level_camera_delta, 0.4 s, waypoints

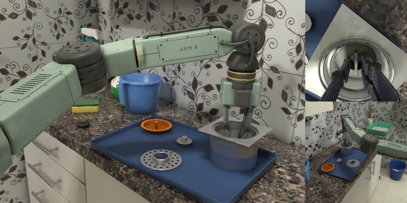R 206 325 700, 0 100 0, 100 0 -10, 22. Base. Camera 1211, 0 31 95, 100 -1 0

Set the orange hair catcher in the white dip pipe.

R493457506502501499500
